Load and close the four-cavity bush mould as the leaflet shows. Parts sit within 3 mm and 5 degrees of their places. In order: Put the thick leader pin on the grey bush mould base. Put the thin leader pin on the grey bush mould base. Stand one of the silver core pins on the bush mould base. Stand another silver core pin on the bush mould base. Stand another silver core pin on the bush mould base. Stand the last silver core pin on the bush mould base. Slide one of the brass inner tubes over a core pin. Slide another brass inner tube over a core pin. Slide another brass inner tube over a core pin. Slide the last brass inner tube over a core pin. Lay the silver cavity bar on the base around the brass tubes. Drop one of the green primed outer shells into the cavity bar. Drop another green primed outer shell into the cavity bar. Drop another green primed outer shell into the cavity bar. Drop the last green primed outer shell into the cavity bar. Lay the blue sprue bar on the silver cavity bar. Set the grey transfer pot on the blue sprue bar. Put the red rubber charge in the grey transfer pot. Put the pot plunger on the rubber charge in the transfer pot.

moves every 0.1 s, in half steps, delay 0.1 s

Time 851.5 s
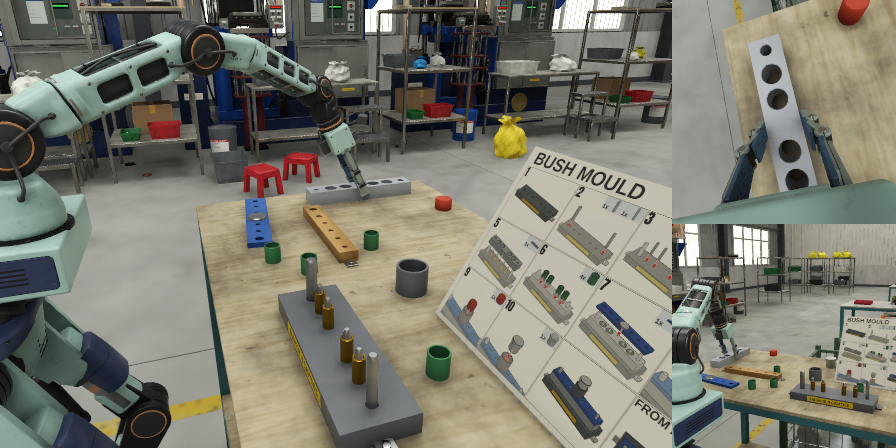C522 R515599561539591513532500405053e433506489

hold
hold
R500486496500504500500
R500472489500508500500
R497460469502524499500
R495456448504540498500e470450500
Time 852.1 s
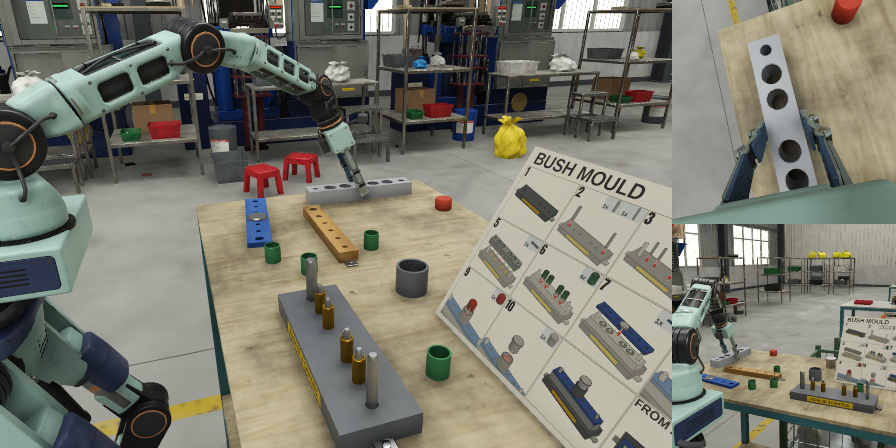C522 R515596557539592509523500403053e432502488

R487460431502550499500e467452505
R487468425500554500500e473460503
R489472420499558498500e478468501
R488476418500558500500
R486478419500558500500
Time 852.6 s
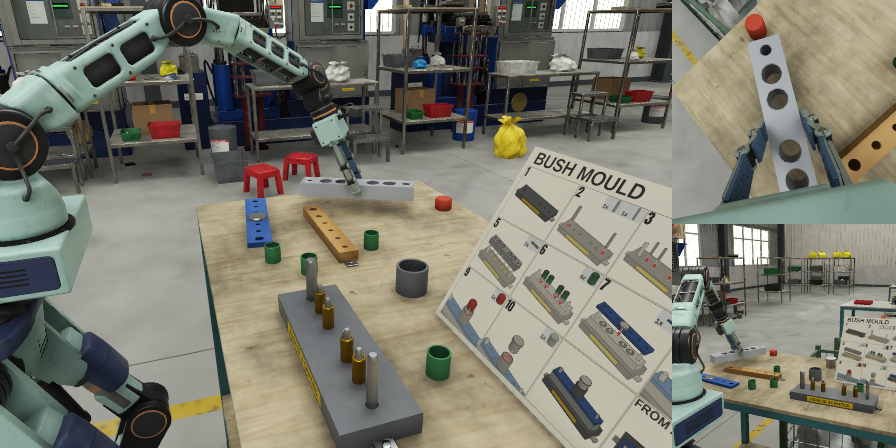C522 R512590537539591488471500404053e425493489

R487478421500558500500
R486478419500558500500
R488478418500558500500
R488476418498558501500
R487478421498558501500
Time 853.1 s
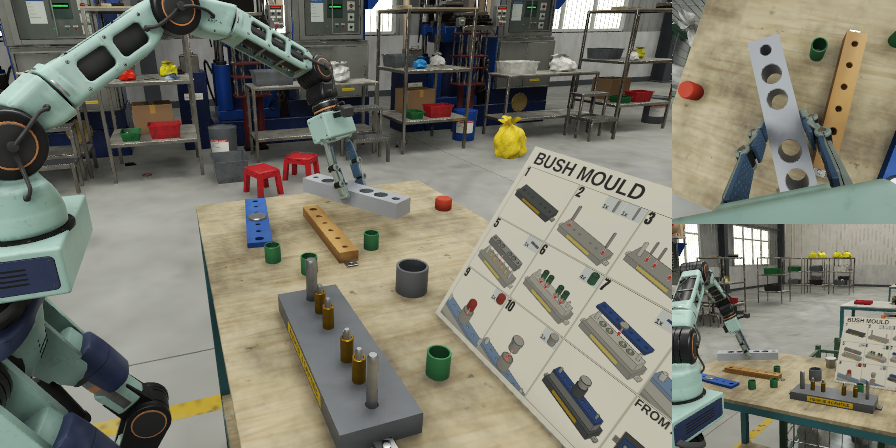C522 R509586515526591469424500434053e425490487

R487480421499556498500
R487480421499556498500
R486478419500558500500
R487478421500558500500
R487478421498558501500
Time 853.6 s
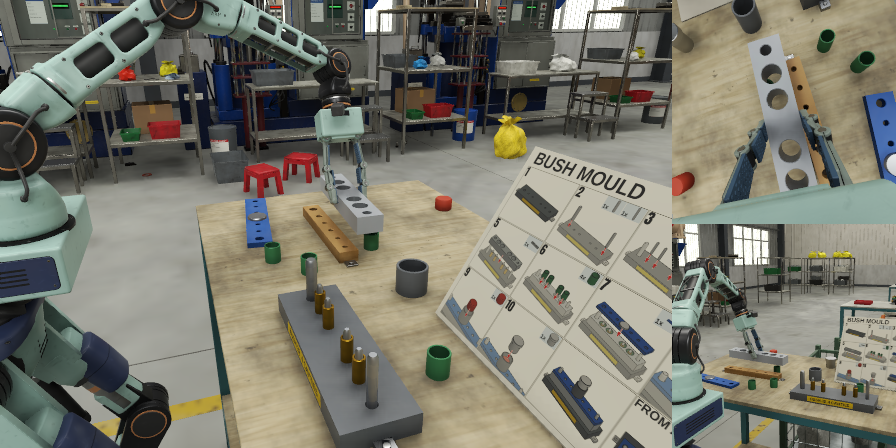C522 R505582494506591460401500485053e428488482

R486478423498558501500
R488478422500558500500
R487478421500558500500e515494474
R488478422500556500500
R486480423498558501500
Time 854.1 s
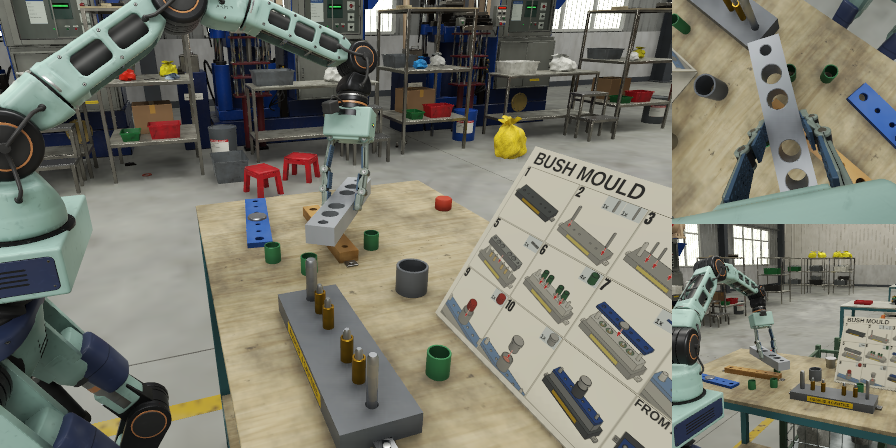C522 R502578473484592463408499539053e433487474

R487480421498558501500
R488480422498556501500
R488478422498558501500
R488478422498558501500
R487478421500558500500
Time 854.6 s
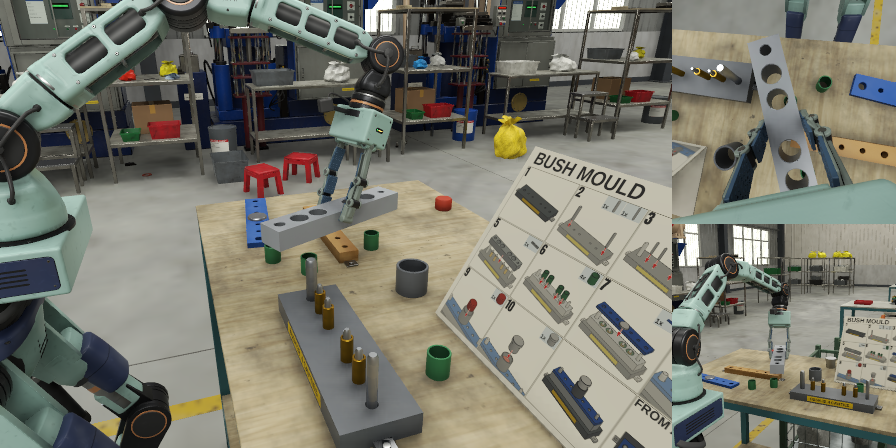C522 R498574452466591477443499582053e438485462

R488478422499556498500
R488478422498556501500
R490478422498558501500
R490480422498558501500
R487478421498558501500
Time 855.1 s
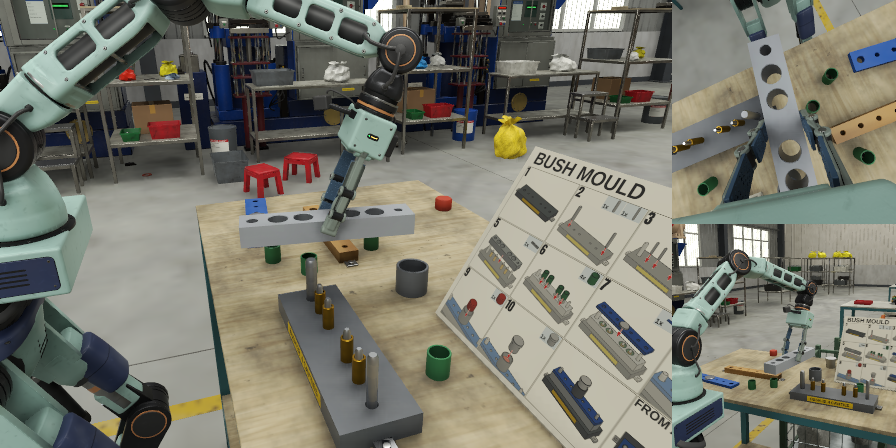C522 R495570431459591498495500600053e441482449

R488478422500556500500
R490478422500556500500e504494455
R490478422500558500500
R490480423498556501500
R490480422498556501500
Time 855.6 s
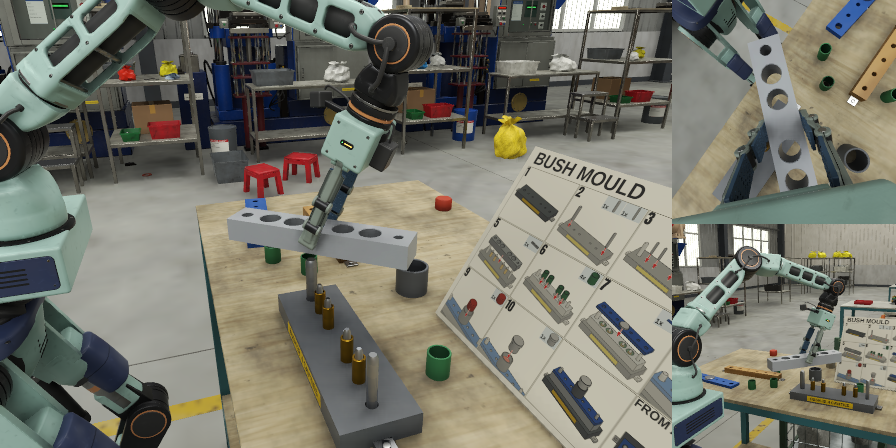C522 R492567410464591520549500587053e441481435

R488480422500556500500
R488480422500558500500
R490482423499558498500
R492492427499554498500
R492502436500546500500
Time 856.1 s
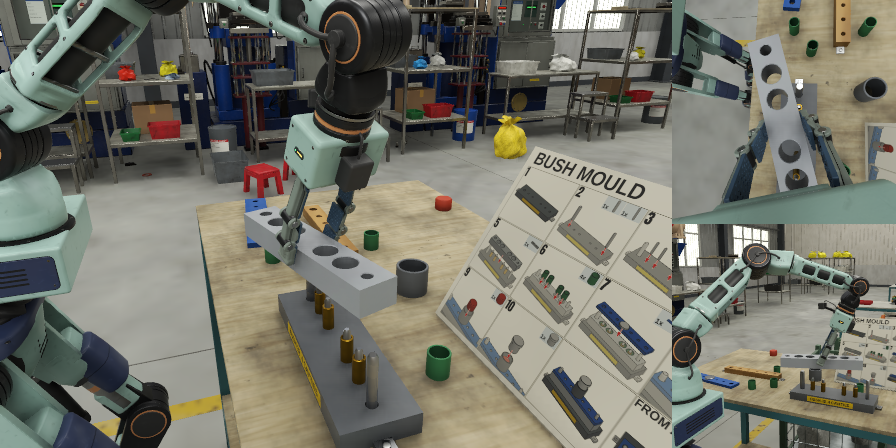C522 R489564390481591536587499549053e440479422

R493518453499534503500
R495524469498520501500e508514488
R499518487500508500500e508512499
R499508498
hold
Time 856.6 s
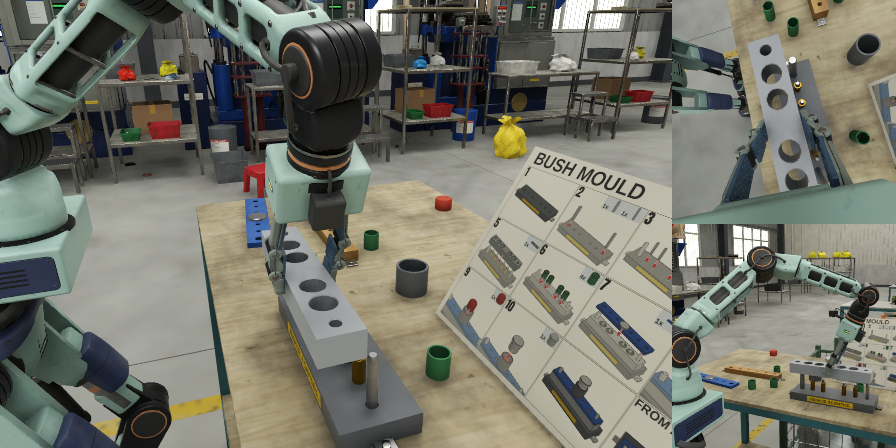C522 R489570382487591539595500532053e441482418

hold
hold
R499492498500502500500
hold
hold
hold
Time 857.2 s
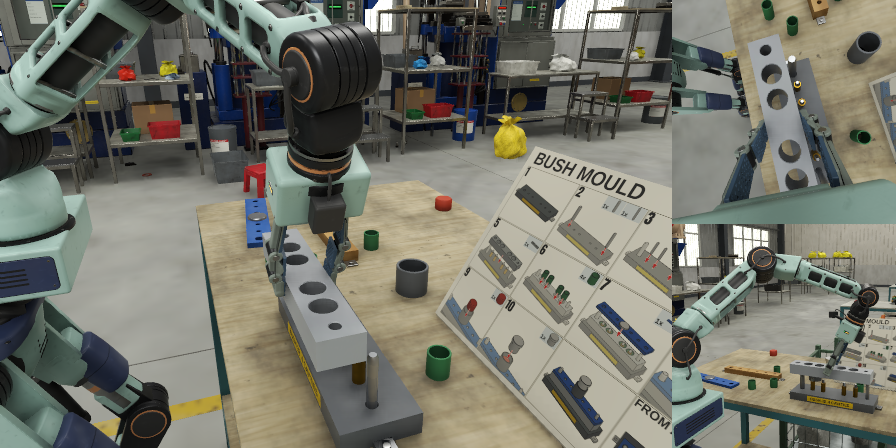C522 R489570382487591539595501531053e441482418

R500492500502500499500
R503492501
R516494506
R531496511
R541500515
R543504514501500497500
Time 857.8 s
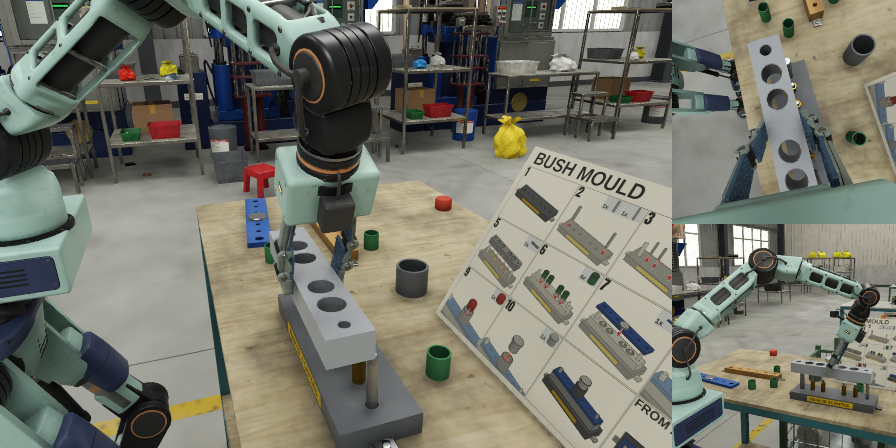C522 R493571384487591539595500531053e444485418

R528508510
R510512502
R500524500
R498536501
R500546500
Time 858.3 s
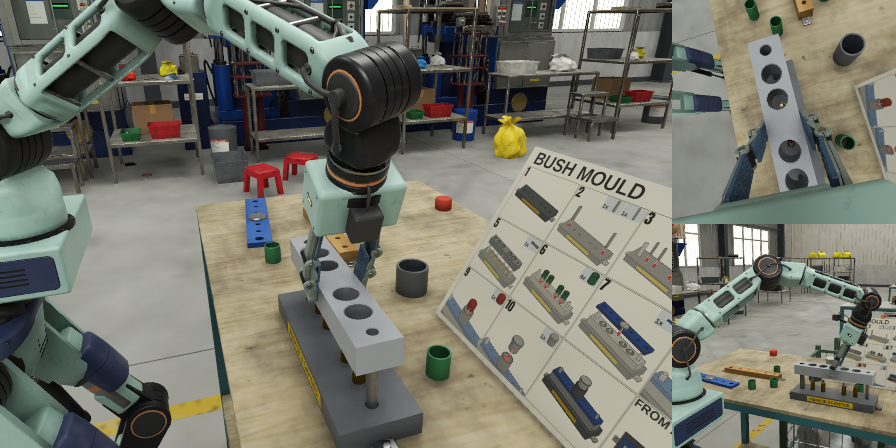C522 R498577386488591539595499531053e446489417

R500544500
R500542500
R498534501
R498520501
R498506501
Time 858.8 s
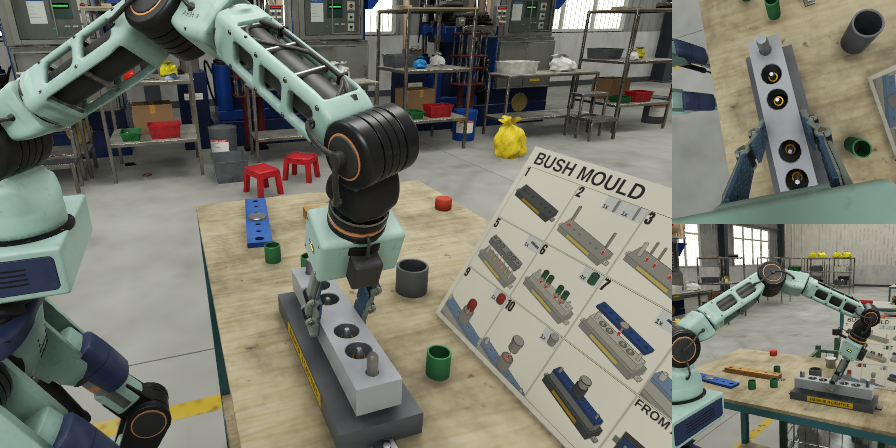C522 R499590386488591539595499531053e449494416

R498498501
hold
hold
R499502503500500500514
hold
hold
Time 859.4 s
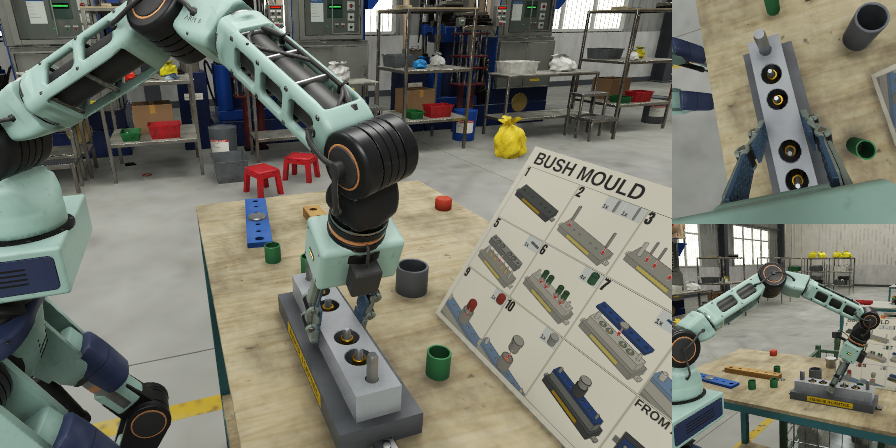C522 R499591386488591539595499531056e449494416

hold
R499500498
hold
hold
hold
R500482500
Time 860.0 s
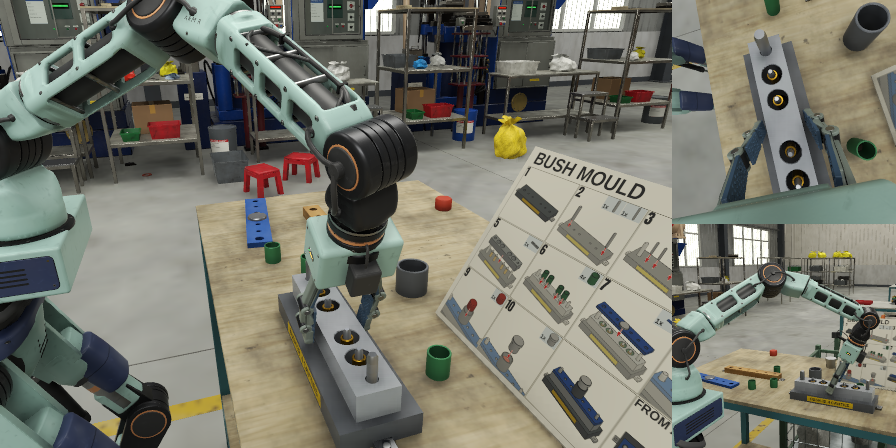C522 R498591386488591539595499531067e449494416

R500464500
R508448499497500499500e494486507
R520448496493500499484
R549460492484500494500
R577474486474500492500
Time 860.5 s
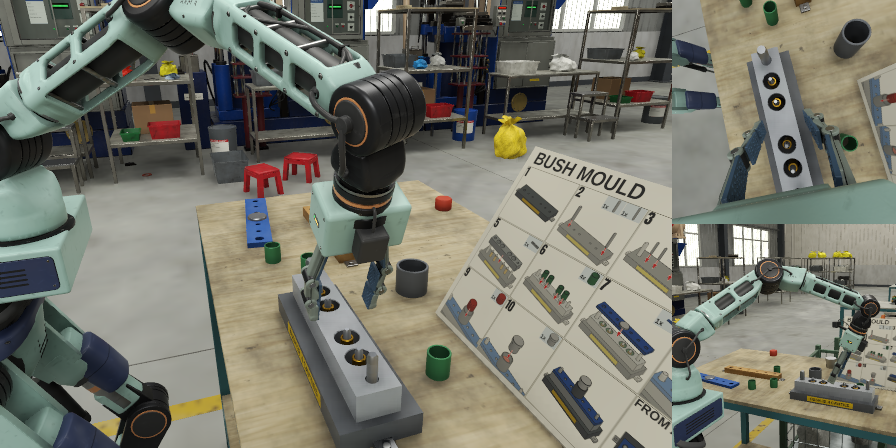C522 R503579385490594534595499531062e447491418

R595490482467500490500
R599506481467500488500
R594520481468502488500
R583530485471502489500
R557538490479500492500
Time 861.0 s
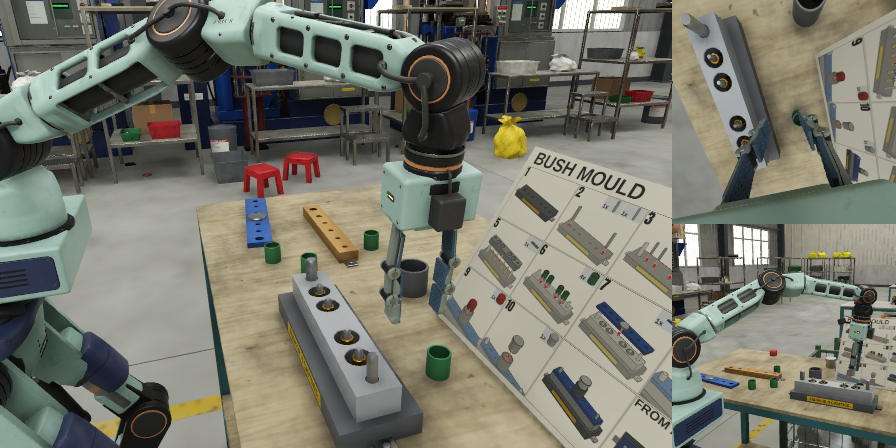C522 R528581380498600505595500531051e454503421

R533538495489500494500
R513526494
R504514498
hold
R500504500
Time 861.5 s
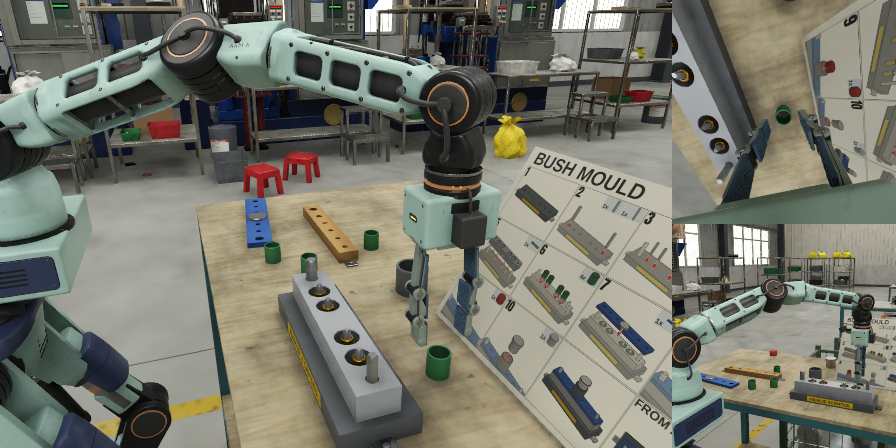C522 R532587379501600500595499531051e455507421

hold
hold
hold
R499514498
R499528498
R498534496498500501500
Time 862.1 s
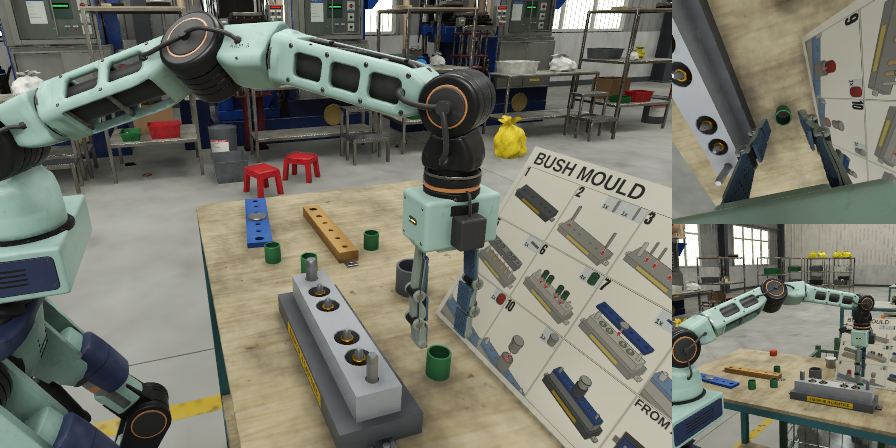C522 R532589379501600500595499531051e456508421

R500530496
R499518498
hold
hold
R500498500500500500470
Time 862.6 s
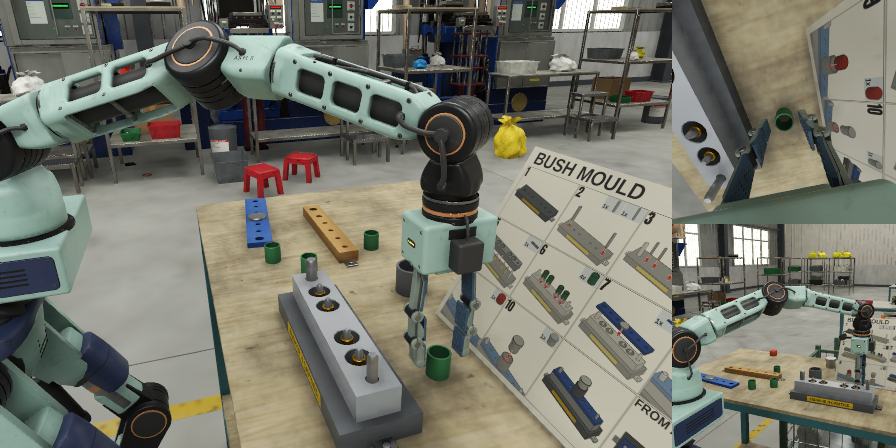C522 R532594378500600500595500531051e456510422

hold
hold
hold
hold
hold
hold
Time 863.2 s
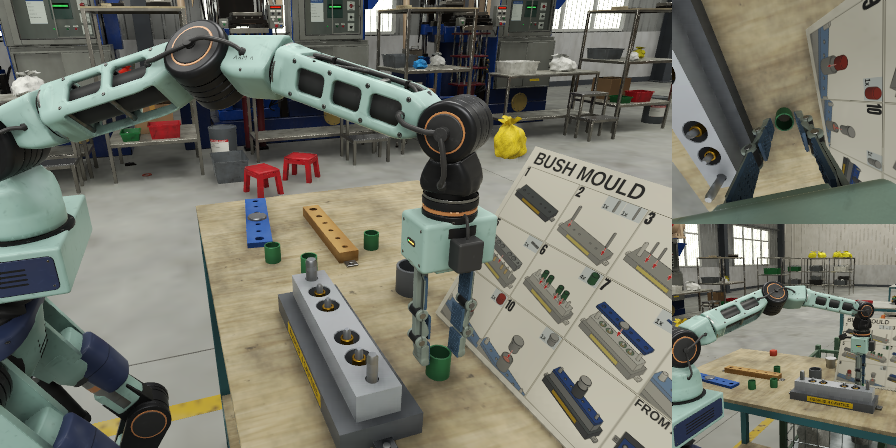C522 R532594378500600500595500531031e456510422

hold
hold
hold
R500484500
R497466503
R481444512500504500500e492462526
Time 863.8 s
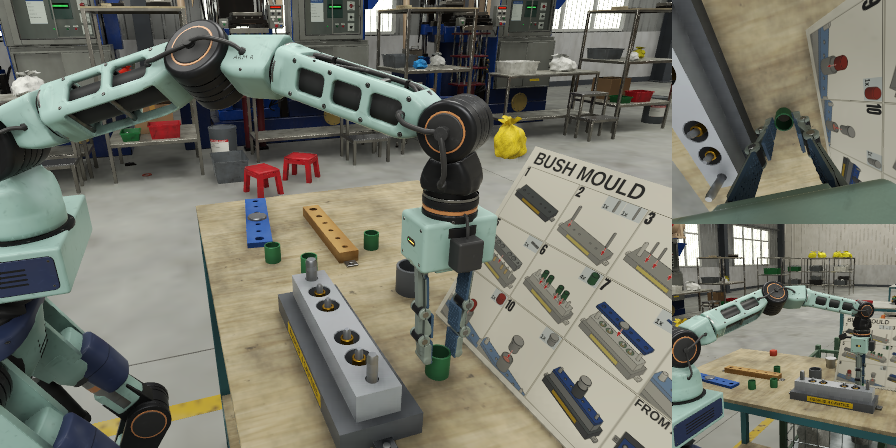C522 R532592378500600500595500531031e456508422

R463434525501508502500
R445438539500510500500
R432450545501512502500
R424460551499514503500
R422468552499514503500
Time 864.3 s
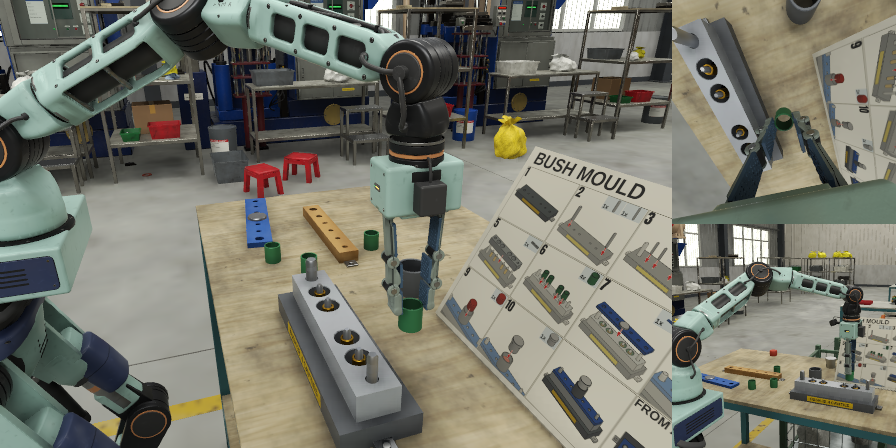C522 R519577387501600500597499522031e446487439

R419472555501514502500
R421474554501514502500
R426480550499514503500e443452549
R432486545500512504500e449462542
R450496535502510504500e462474528
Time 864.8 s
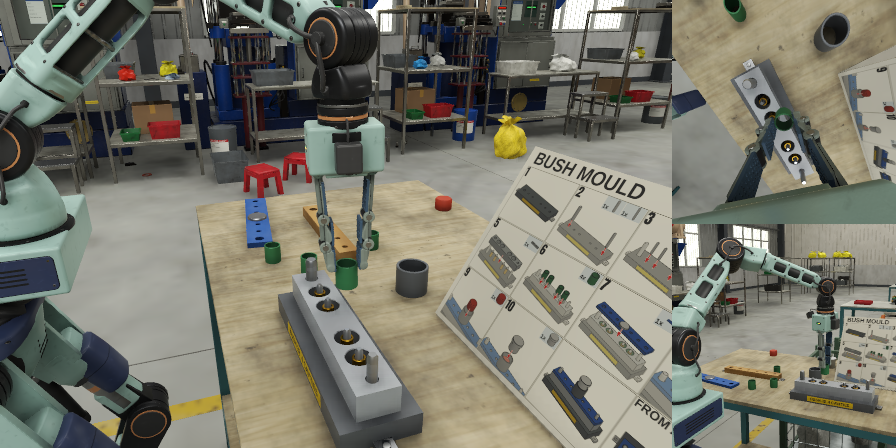C522 R498571401501600499600499510031e429471453

R468504521501508502500e477486517
R484508509
R493508505
hold
hold
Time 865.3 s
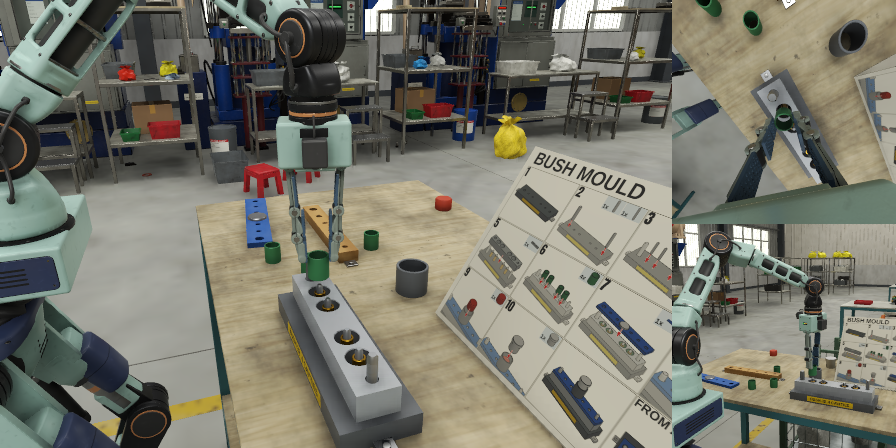C522 R492572406500600500600500505031e426470455

hold
hold
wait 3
R500516500
R500534500
R501536497
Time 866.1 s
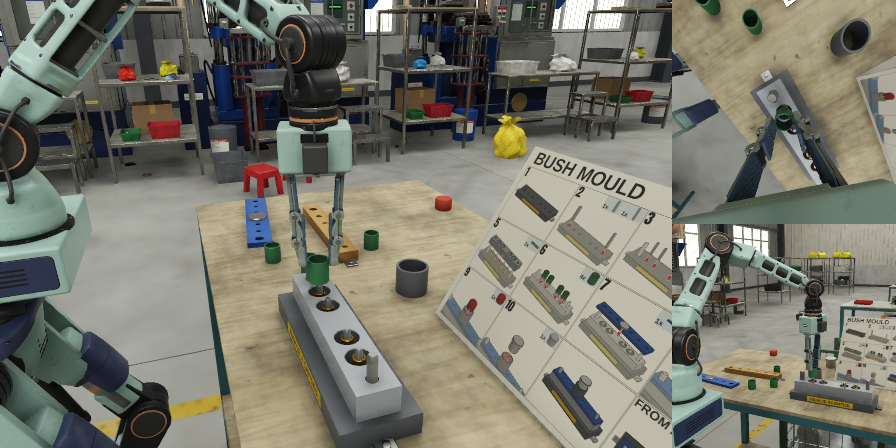C522 R492575406500600500600500505031e428471455

R500530500
R500532500
R500536500
R500528500
R500516500
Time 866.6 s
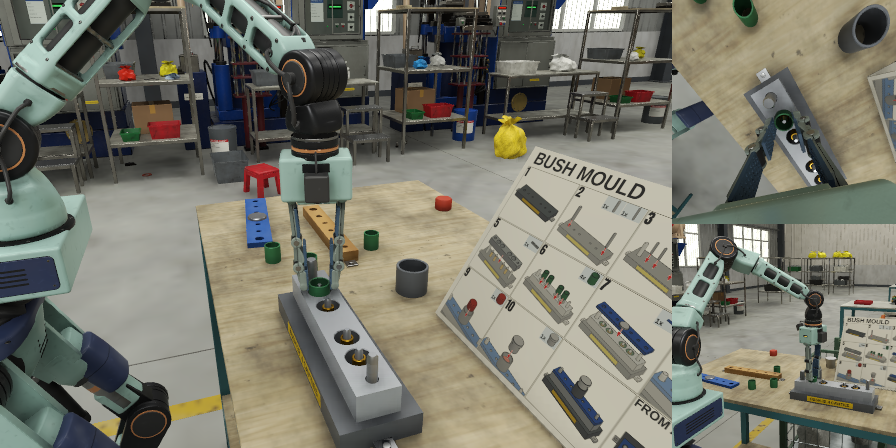C522 R492584406500600500600500505031e431474455

hold
hold
hold
R500500500500500500511
hold
hold
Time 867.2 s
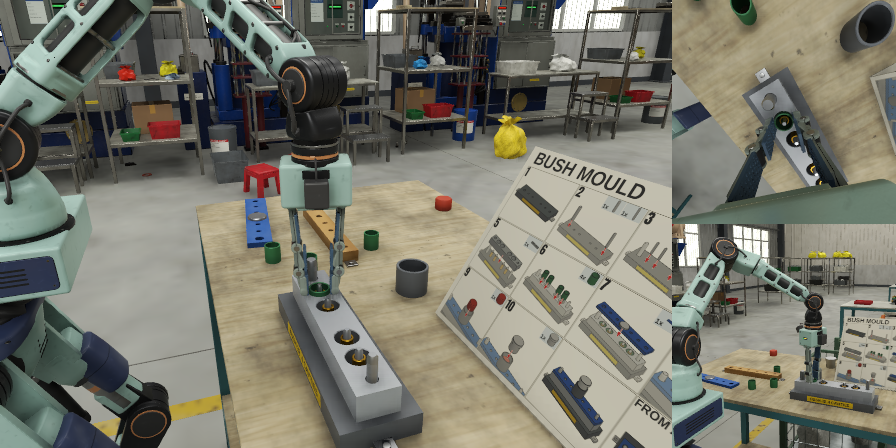C522 R492585406500600500600500505037e431474455

hold
hold
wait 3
R500484500
R500466504
R497452519
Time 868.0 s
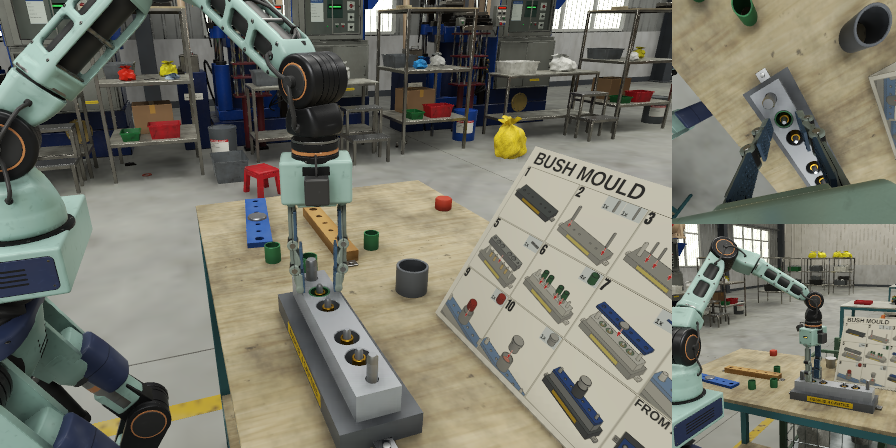C522 R492581406500600500600500505042e430473455

R494450536500500500510
R492464560e462482532
R490488581e464488542
R488512593e468496542
R487526595e473500542
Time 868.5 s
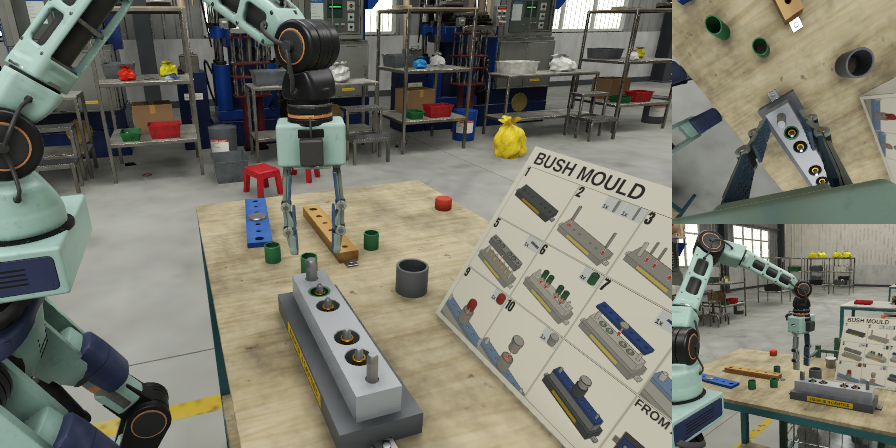C522 R490575423500600499600500505052e420468463

R486536593e479506542
R489540590e483510540
R489540584e486512537
R490534572e488512532
R492526556502500499500e491510524
